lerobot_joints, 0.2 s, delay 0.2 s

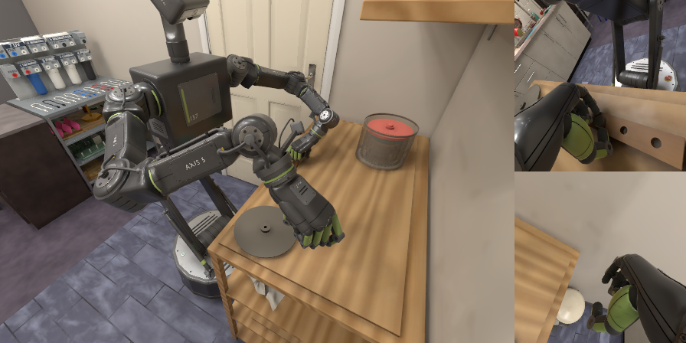R joints 79 33 -55 79 51 -84 35, 644 -210 254, 4 1 -100, 100 0 4, 20, tips 16 23 106, 17 72 107, 6 44 74, -10 40 66, -21 39 60. L joints 46 65 -62 99 109 -84 -99, 337 281 17, -1 -3 -100, 58 82 -3, 14, tips 17 -26 106, 17 -67 107, 7 -44 74, -10 -40 66, -21 -39 60. Torso joints 407. Base. Camera 751 -480 635, -51 59 -62, 77 63 -3
{"right_j1.pos": 78.8, "right_j2.pos": 33.3, "right_j3.pos": -54.9, "right_j4.pos": 79.0, "right_j5.pos": 50.7, "right_j6.pos": -83.8, "right_j7.pos": 34.7, "right_grip.pos": 21, "right_thumb_x.pos": 16.2, "right_thumb_y.pos": 22.7, "right_thumb_z.pos": 106.3, "right_index_x.pos": 16.7, "right_index_y.pos": 71.9, "right_index_z.pos": 107.4, "right_middle_x.pos": 6.4, "right_middle_y.pos": 43.7, "right_middle_z.pos": 74.3, "right_ring_x.pos": -9.7, "right_ring_y.pos": 39.9, "right_ring_z.pos": 65.8, "right_little_x.pos": -21.4, "right_little_y.pos": 38.8, "right_little_z.pos": 59.8, "left_j1.pos": 46.0, "left_j2.pos": 64.6, "left_j3.pos": -62.3, "left_j4.pos": 99.1, "left_j5.pos": 109.5, "left_j6.pos": -84.2, "left_j7.pos": -99.3, "left_grip.pos": 15, "left_thumb_x.pos": 17.0, "left_thumb_y.pos": -26.4, "left_thumb_z.pos": 106.0, "left_index_x.pos": 17.3, "left_index_y.pos": -67.2, "left_index_z.pos": 107.2, "left_middle_x.pos": 6.5, "left_middle_y.pos": -43.6, "left_middle_z.pos": 74.3, "left_ring_x.pos": -10.0, "left_ring_y.pos": -40.2, "left_ring_z.pos": 66.3, "left_little_x.pos": -21.4, "left_little_y.pos": -38.9, "left_little_z.pos": 60.1, "t1.pos": 407.2, "forward.pos": 0.0, "left.pos": 0.0, "turn_left.pos": 0.0}

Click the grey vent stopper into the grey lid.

{"right_j1.pos": 78.8, "right_j2.pos": 33.3, "right_j3.pos": -54.9, "right_j4.pos": 79.0, "right_j5.pos": 50.7, "right_j6.pos": -83.8, "right_j7.pos": 34.7, "right_grip.pos": 21, "right_thumb_x.pos": 16.3, "right_thumb_y.pos": 22.7, "right_thumb_z.pos": 106.3, "right_index_x.pos": 16.5, "right_index_y.pos": 71.9, "right_index_z.pos": 107.3, "right_middle_x.pos": 5.7, "right_middle_y.pos": 43.7, "right_middle_z.pos": 74.2, "right_ring_x.pos": -9.7, "right_ring_y.pos": 39.9, "right_ring_z.pos": 65.7, "right_little_x.pos": -21.3, "right_little_y.pos": 38.8, "right_little_z.pos": 59.8, "left_j1.pos": 46.0, "left_j2.pos": 64.6, "left_j3.pos": -62.4, "left_j4.pos": 99.0, "left_j5.pos": 109.5, "left_j6.pos": -84.2, "left_j7.pos": -99.3, "left_grip.pos": 7, "left_thumb_x.pos": 18.2, "left_thumb_y.pos": -31.3, "left_thumb_z.pos": 106.5, "left_index_x.pos": 18.3, "left_index_y.pos": -60.6, "left_index_z.pos": 108.0, "left_middle_x.pos": 6.5, "left_middle_y.pos": -43.6, "left_middle_z.pos": 74.4, "left_ring_x.pos": -10.0, "left_ring_y.pos": -40.2, "left_ring_z.pos": 66.4, "left_little_x.pos": -21.1, "left_little_y.pos": -38.9, "left_little_z.pos": 60.2, "t1.pos": 407.2, "forward.pos": 0.0, "left.pos": 0.0, "turn_left.pos": 0.0}
